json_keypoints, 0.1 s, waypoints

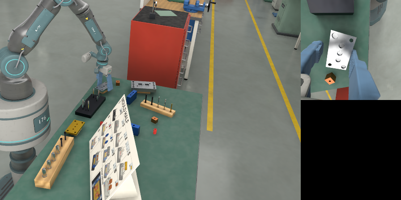R 343 353 34, -9 3 -100, -93 35 9, 71. Base. Camera 906 -1093 924, -14 83 -53, 97 23 11
{"arm": {"points": [353.6, 348.7, 153.7, 385.2, 336.6, 29.9, 300.7, 368.5, 38.5]}, "base": [0.0, 0.0, 0.000]}

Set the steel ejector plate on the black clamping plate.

{"arm": {"points": [354.1, 350.3, 153.3, 366.9, 344.6, 31.4, 319.2, 362.0, 36.3]}, "base": [0.1, 0.5, 0.000]}
